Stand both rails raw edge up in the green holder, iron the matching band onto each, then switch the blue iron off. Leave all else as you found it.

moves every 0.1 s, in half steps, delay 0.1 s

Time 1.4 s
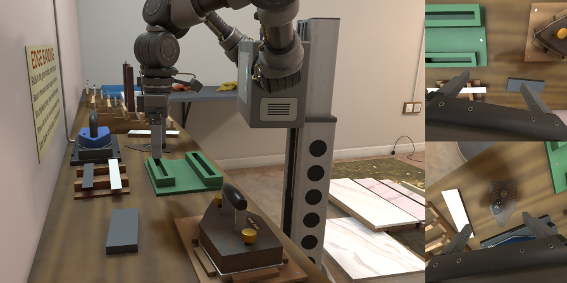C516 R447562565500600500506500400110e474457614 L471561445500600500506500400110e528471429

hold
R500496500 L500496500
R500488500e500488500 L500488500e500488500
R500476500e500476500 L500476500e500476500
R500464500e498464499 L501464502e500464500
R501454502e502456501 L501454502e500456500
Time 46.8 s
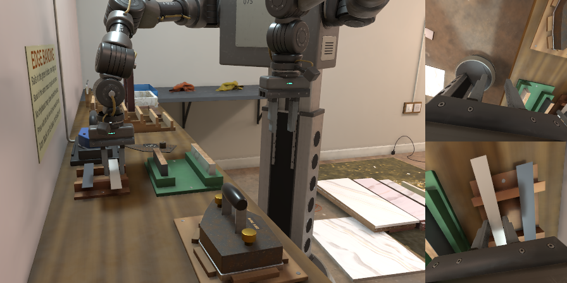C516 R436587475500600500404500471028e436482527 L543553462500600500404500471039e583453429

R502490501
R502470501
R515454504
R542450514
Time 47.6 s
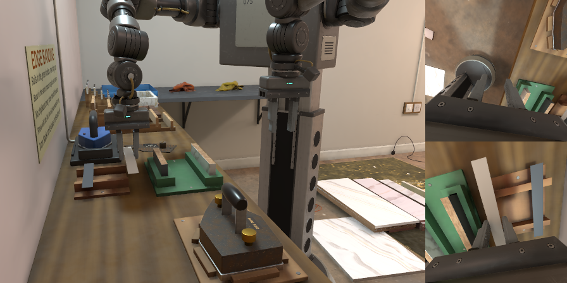C516 R445577478500600499404500471026e433474529 L543553462500600500404500471039e583453429

R603484533
R601488533
R603490533
R603492533
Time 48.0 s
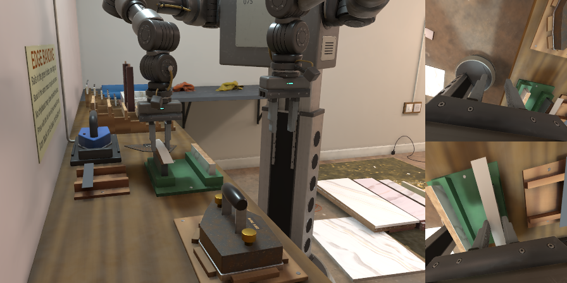C516 R468572485500600500404500471026e436471526 L543553462500600500404500471039e583453429

R599494532
R592496528
R573504523500498500500
R544512514
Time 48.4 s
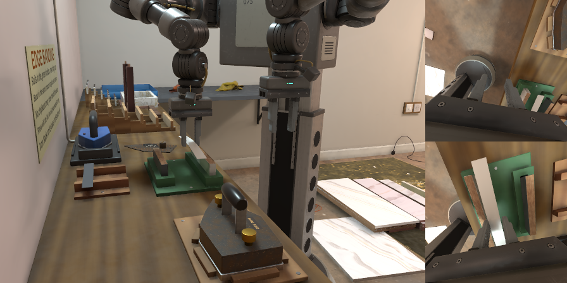C516 R488571491500600500404500471026e444472520 L543553462500600500404500471039e583453429

R519520507
R503524503
R500526500
R500526500
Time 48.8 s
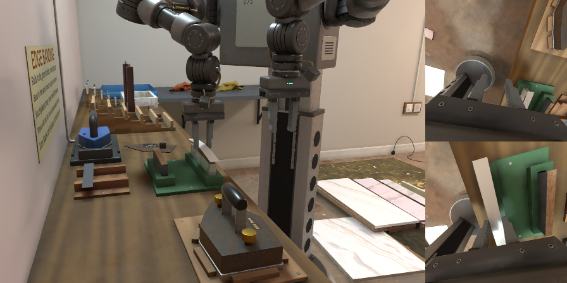C516 R494575493500600500405500470026e447476518 L543553462500600500404500471039e583453429

R502520501
hold
hold
R498500499
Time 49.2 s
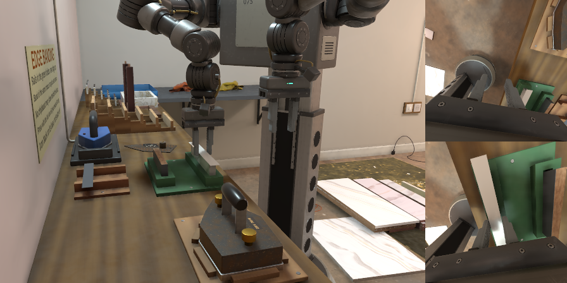C516 R494579493500600500405500470026e448479518 L543553461500600500404500471039e583453429

hold
hold
hold
R500500500500500500511
hold
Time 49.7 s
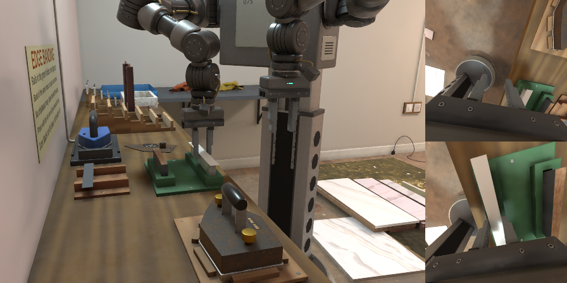C516 R494579493500600500405500470026e447479518 L543553462500600500404500471039e583453429

hold
hold
R500488500
R500470500
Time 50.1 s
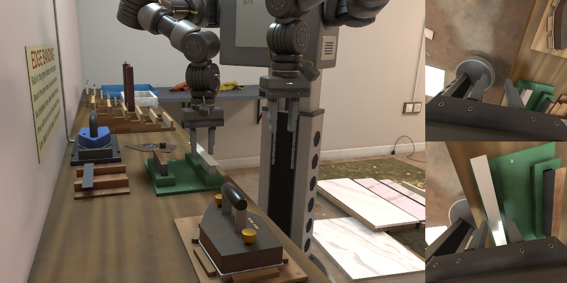C516 R494579493500600500405500470037e447479518 L543553462500600500404500471039e583453429

R487460496
R462464489e475464516
R433478479e466468524
R412496473
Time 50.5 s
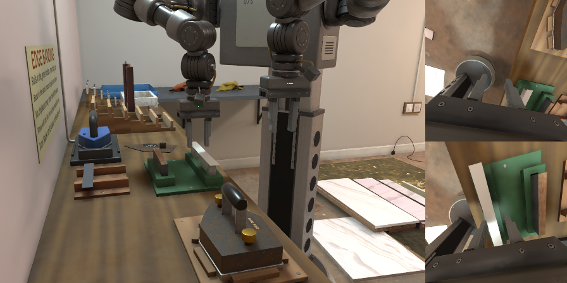C516 R489572492500600500405500470037e445474519 L543553462500600500404500471039e583453429

R399506469
R395508468
R395508466
R397510467
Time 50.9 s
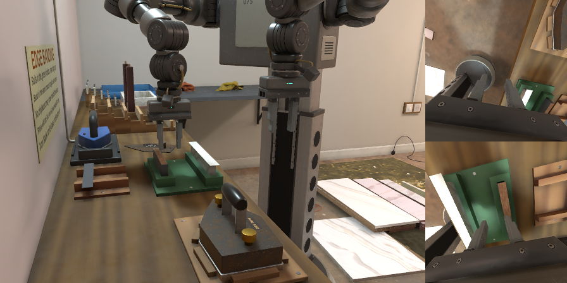C516 R469573486500600500405500470037e437471525 L543553462500600500404500471039e583453429

R397512467
R399514469
R397518469
R399522469
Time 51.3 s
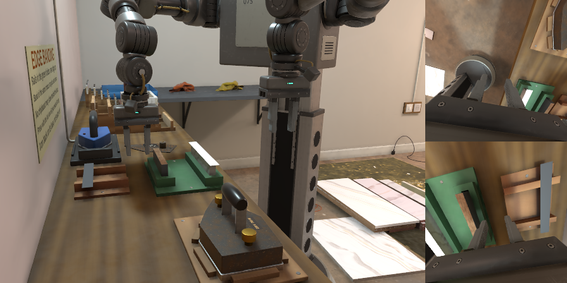C516 R449575479500600500405500470037e433473529 L543553462500600500404500471039e583453429

R399524467
R400522465
R409520470
R426516475e530546475
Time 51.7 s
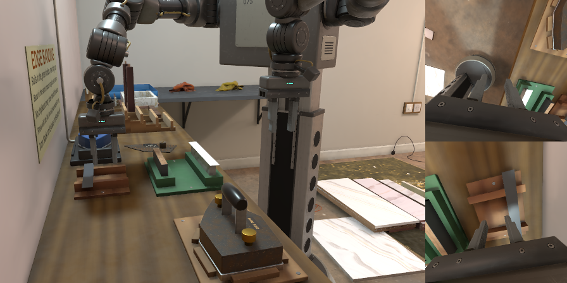C516 R428580473500600500405500470037e435478527 L543553462500600500404500471039e583453429

R454512485e525540486
R481506495
R494500498
hold
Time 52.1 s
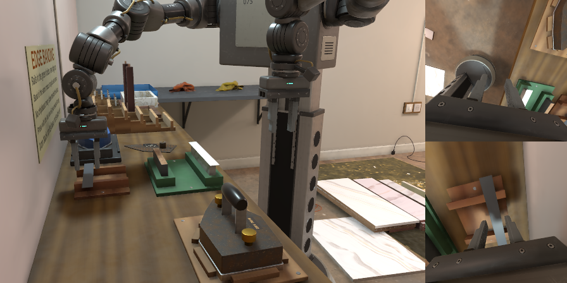C516 R420582470500600500405500470037e440485524 L543553462500600500404500471039e583453429

hold
hold
R500512500500502500500
R501524502
R501530502
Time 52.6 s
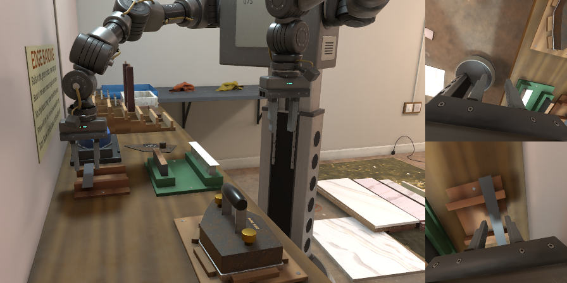C516 R420583470500600500404500471037e440486524 L543553462500600500404500471039e583453429

R499524502
R500516500
hold
hold
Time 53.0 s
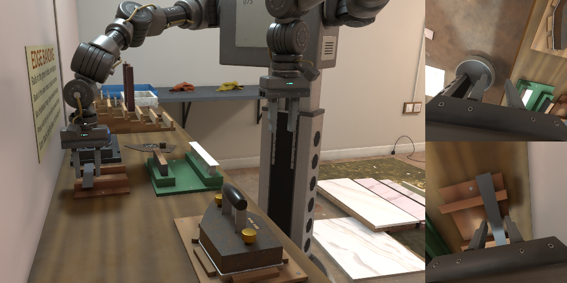C516 R420587471500600500404500471037e442490523 L543553462500600500404500471039e583453429

hold
R500498500500500500497
R500498500500500500496
R500500500500500500497
hold
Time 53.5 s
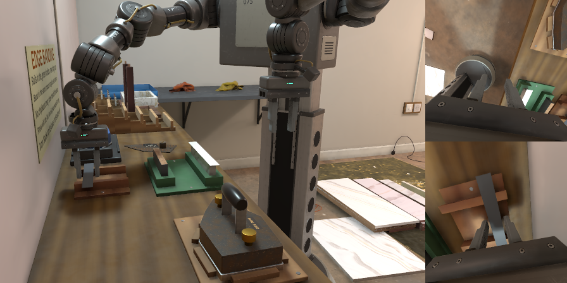C516 R420587470500600500404500471033e442490523 L543553462500600500404500471039e583453429

R499500502500500500497
hold
R500498500500500500497
hold
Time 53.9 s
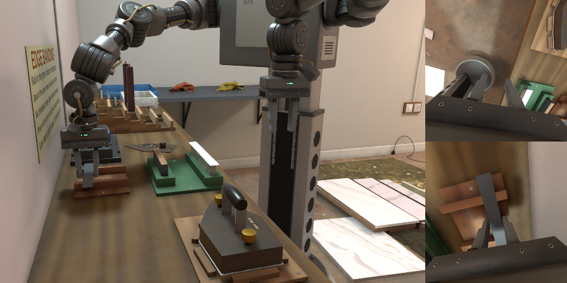C516 R420587471500600500404500471028e442490523 L543553462500600500404500471039e583453429

R502488501
R502468501
R521456508
R553456519
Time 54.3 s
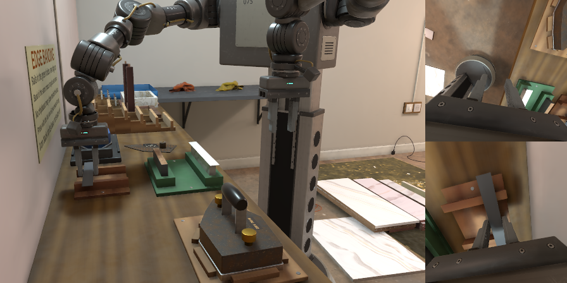C516 R421585470500600500404500471026e441488524 L543553461500600500404500471039e583453429

R586464528
R601470533
R609474535
R612476536
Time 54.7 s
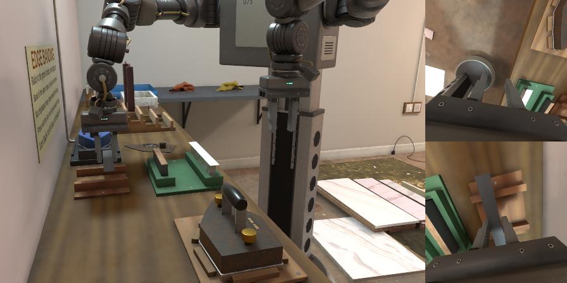C516 R435577475500600500404499471026e433479529 L543553462500600500404500471039e583453429

R612478536
R611478535
R594486529
R561500519
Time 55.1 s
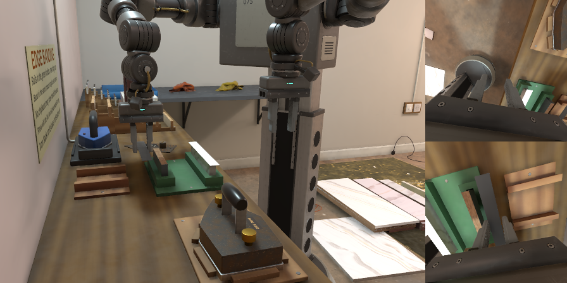C516 R454573481499600500404499471026e432476530 L543553462500600500404500471039e583453429

R532516511
R511524505
R503528503
R500528500
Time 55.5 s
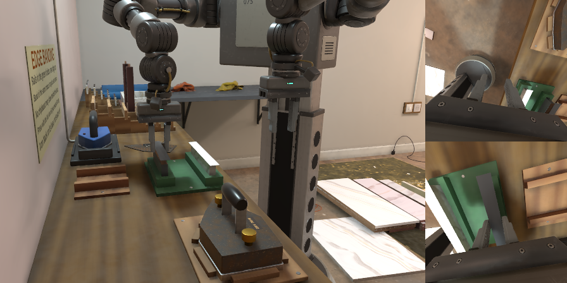C516 R465574485500600500404500471026e434478529 L543553462500600500404500471039e583453429

R500522500
hold
hold
hold
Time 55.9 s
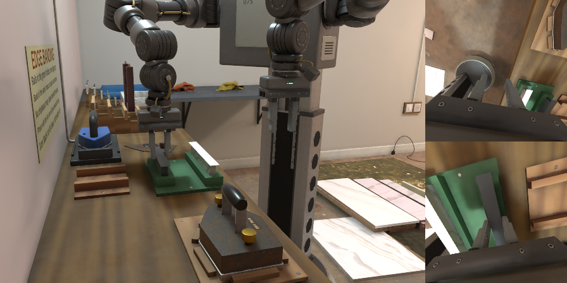C516 R465579485500600500404500471026e434481528 L543553462500600500404500471039e583453429

R500500500500500500529
hold
hold
hold
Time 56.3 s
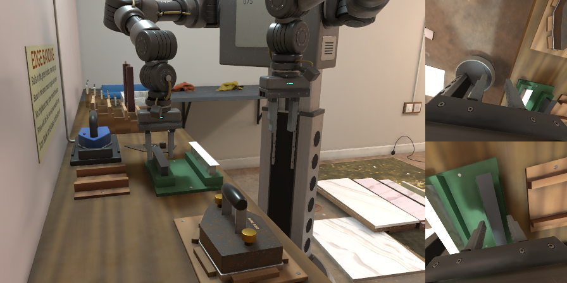C516 R465579485500600500404500471053e434481528 L543553462500600500404500471039e583453429

R499496502
R497480503
R492462508e489464509
R471456529
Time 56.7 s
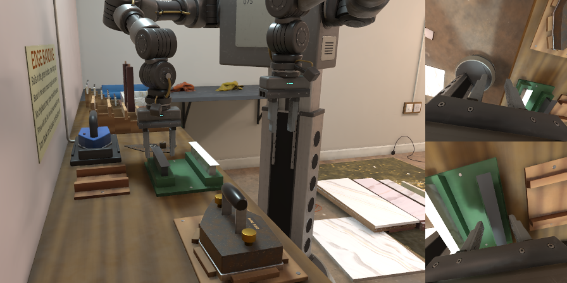C516 R465577485500600500404500471055e434480528 L543553462500600500404500471039e583453429

R447462554
R429468574
R423474580
R421474582
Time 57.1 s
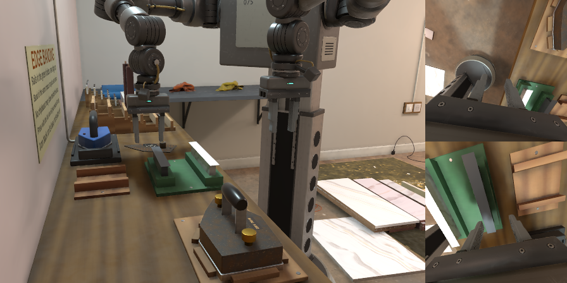C516 R457570494500600500404500471055e425473538 L543553461500600500404500471039e584453429

R421476582
R422474578
R421476580
R421474580e461476601
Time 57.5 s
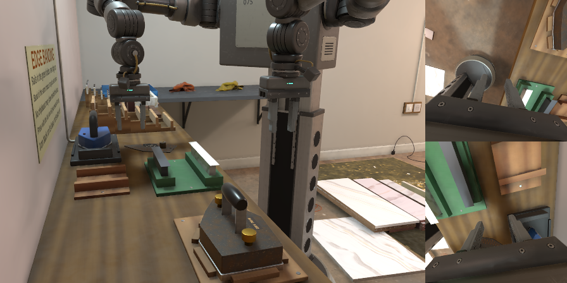C516 R441565510500600500404500471055e413469557 L543553461500600500404500471039e584453429

R423476582e467476603
R423474580e473480604
R423476580e479488604
R422480578e487490598
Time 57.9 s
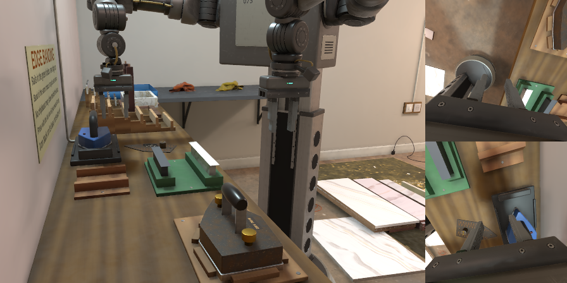C516 R423559528500600500404500471055e406465578 L543553462500600500404500471039e583453429

R421484580e491496597
R421490582e495498598
R421494580e499500591
R433498568
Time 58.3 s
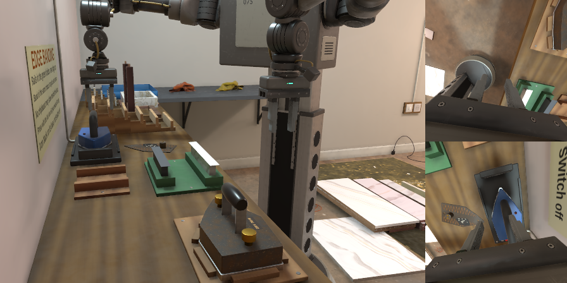C516 R410556542500600500404500471055e404464598 L543553462500600500404500471039e584453429

R451498548
R473498528
hold
hold
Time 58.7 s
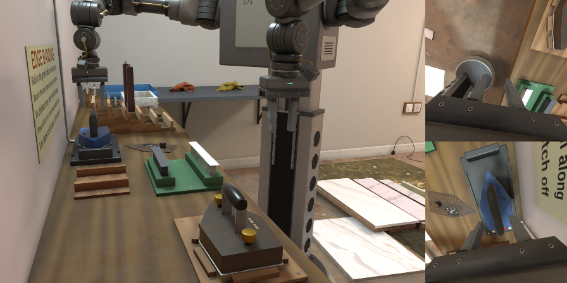C516 R399556553500600500404500471055e405464609 L543553462500600500404500471039e584453429

hold
hold
hold
R501520498500502500500
R502538499500504500500
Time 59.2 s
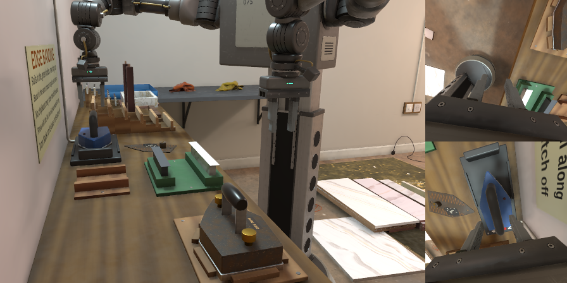C516 R399556553500600500404500471055e405464609 L543553462500600500404500471039e584453429

R502552501500504500500
R500554500
R500552500
R500542500
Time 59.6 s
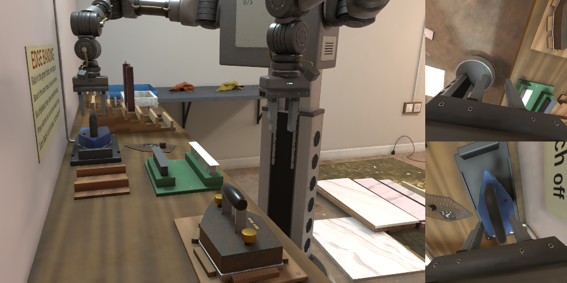C516 R399565553500600500404500473055e404469607 L543553462500600500404500471039e584453429

R500524500
hold
hold
hold
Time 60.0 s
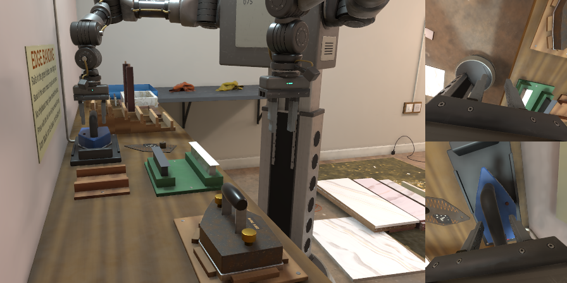C516 R399570553500600500404500473055e404472605 L543553462500600500404500471039e584453429

R500500500500502500460
R500500500500502500460
R500500500500500500460
R500500500500498500460
R500500500500500500471
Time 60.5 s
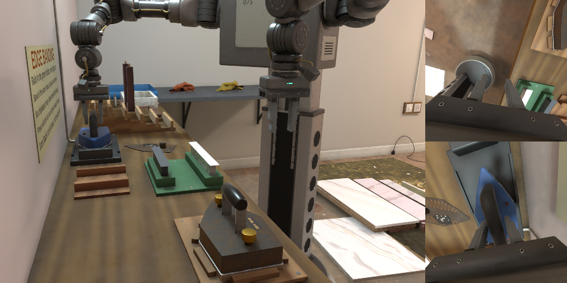C516 R399571553500600500404500474029e404472605 L543553462500600500404500471039e584453429

hold
R502488501
R502468501
R515448490
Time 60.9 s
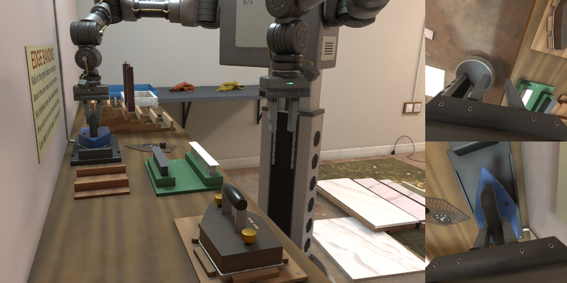C516 R399570553500600500404500473025e404472606 L543553462500600500404500471039e584453429

R543438475e501466490
R572438460e500468469
R589452448500498500500e500476450
R599468443e502480434
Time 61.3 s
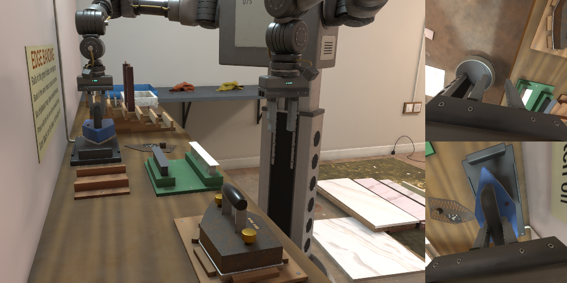C516 R406561549500600500403500474025e404467604 L542553462500600500404500471039e583453429

R602480441498498499500e506484421
R604480442e510484412
R604478442e515484404
R605480444500498500500e521484396
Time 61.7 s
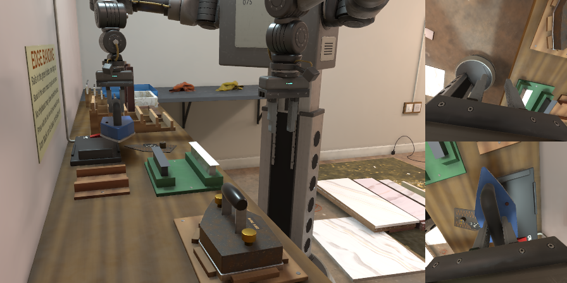C516 R423557539500600500404500473025e405464589 L542553461500600500404500470039e584453429

R604482442e529486390
R602486441e535488389
R604488442e544490388
R601488443500498500500e549492391
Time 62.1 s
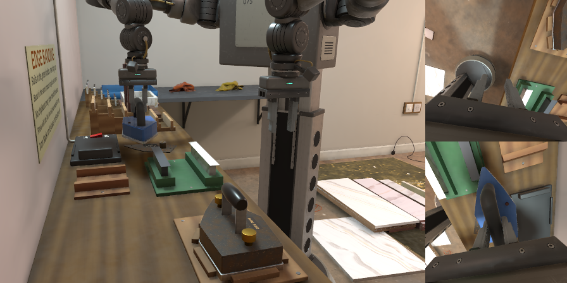C516 R443555527500600500404500473025e410461567 L543553462500600500404500471039e583453429

R603486444e557490394
R603486444e564488398
R604488442e571490402
R604488442e579490406
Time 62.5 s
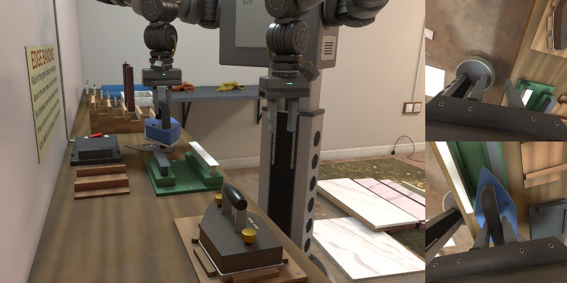C516 R466554514500600500404500472025e421460545 L542553461500600500404500471039e583453429

R603488444498498499500e592470412
R591490451498498499500e583474428
R571496462e570490445
R546506478e541508466
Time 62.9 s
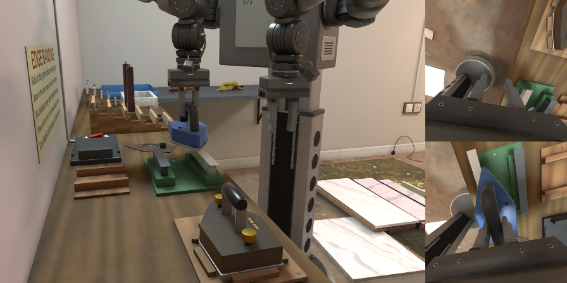C516 R486553503500600500404500471025e437457527 L543553461500600500404500471039e583453429

R520516489e522512481
R505520497e511514491
R499520502e501516496
R502514501e503512497
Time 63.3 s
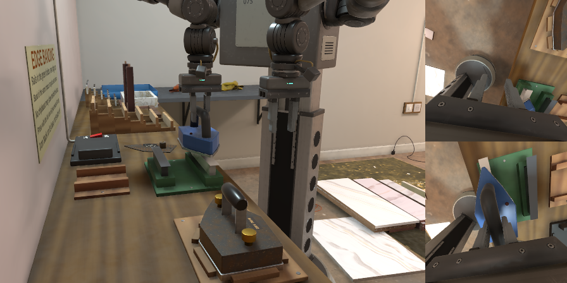C516 R492557499500600500404500471025e443460522 L543553461500600500404500471039e583453429

Re502504499
hold
R499498502
hold
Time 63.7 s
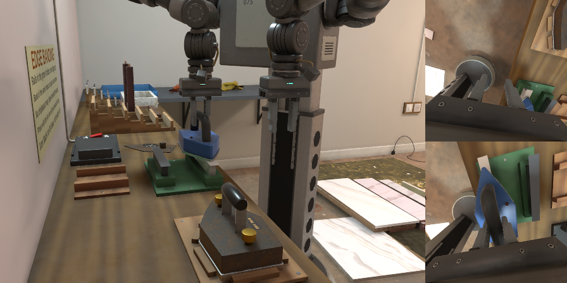C516 R492559499500600500404500471025e443461522 L543553462500600500404500471039e584453429

hold
R499500502
R500502500
hold
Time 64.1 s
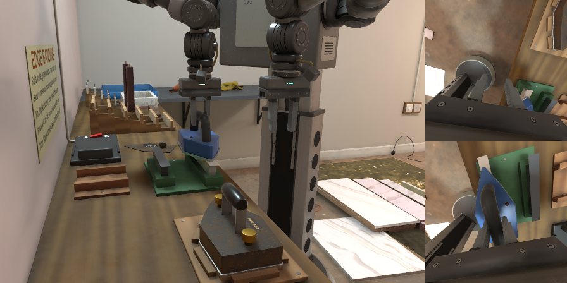C516 R492559499500600500404500471025e443461522 L543553461500600500404500471039e584453429

hold
hold
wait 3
R503502490
R507502481
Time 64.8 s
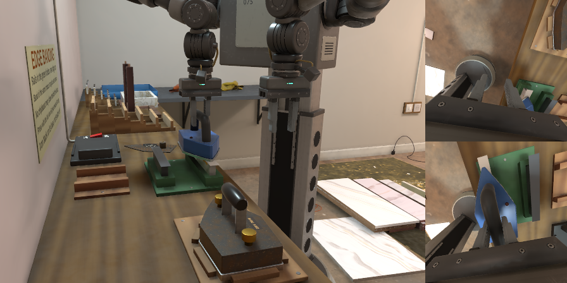C516 R492559499500600500404500471025e443462522 L543553462500600500404500471039e584453429

R510500472
R511500468
R509500467
R509500469
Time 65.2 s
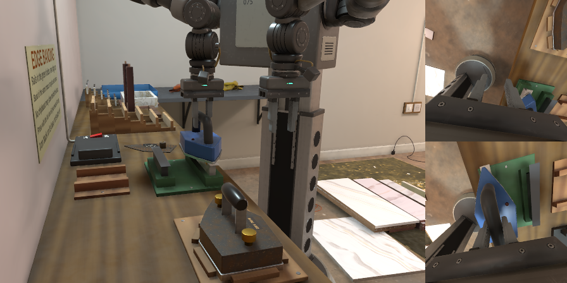C516 R494559494500600500404500471025e446462520 L543553462500600500404500471039e583453429

R508500471
R510500474
R507500483
hold
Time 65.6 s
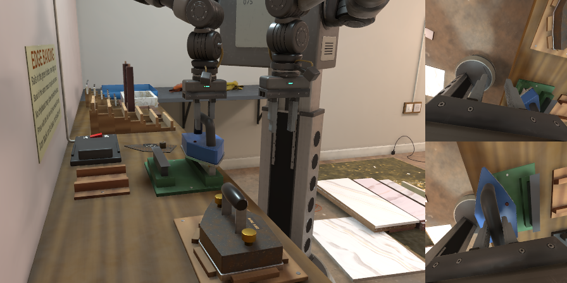C516 R495559488500600500404500471025e449462518 L543553462500600500404500471039e583453429

hold
hold
hold
R500498500
R500482500
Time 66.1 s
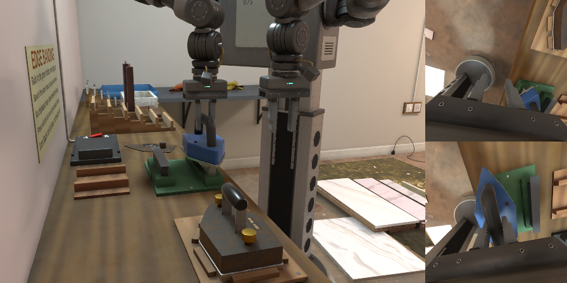C516 R496559488500600500404500471025e450462517 L543553462500600500404500471039e584453429

R494464498
R474456497
R447460495
R421476494
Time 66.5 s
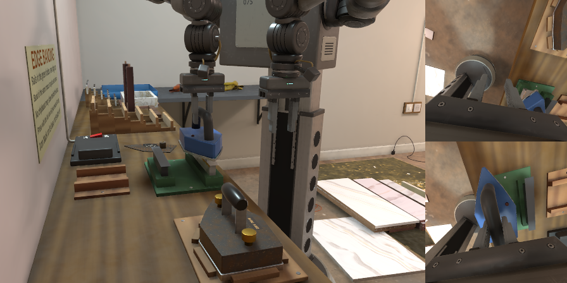C516 R492554487500600500404500471025e448459519 L543553461500600500404500471039e584453429

R401486489e451482540
R395494489e451490540
R403494489e459494536
R429500493e470500527
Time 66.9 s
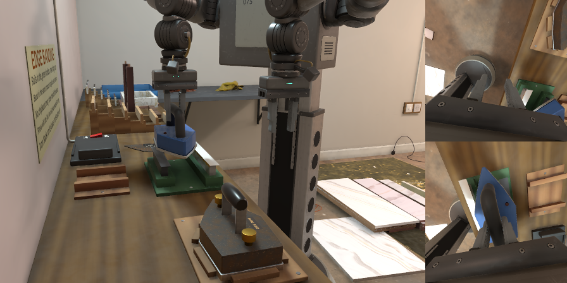C516 R473552485500600500404500471025e439456526 L542553461500600500404500471039e584453429

R457508496e484504514
R484514499e496514501
R496516501e499514498
R502518501e501512496
